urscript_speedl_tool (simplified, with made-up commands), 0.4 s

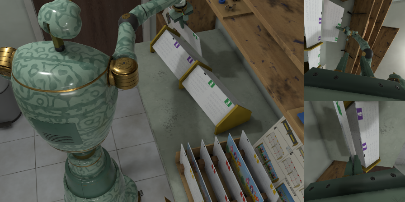R 144 1087 1502, 17 97 18, -87 23 -44, 2. L -258 1205 1347, 75 -64 18, -63 -77 -13, 36. Base. Camera 1357, -1 74 67, 100 2 0

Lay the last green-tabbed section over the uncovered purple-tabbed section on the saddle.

right: speedl(in_tool([0.001, 0.013, 0.026, -0.04, 0.00, 0.00]), a=5)
right: rq_move(255)
left: speedl(in_tool([0.000, 0.000, 0.000, 0.00, 0.00, 0.00]), a=5)
left: rq_move(172)
set_base([0.000, 0.000, 0.000])
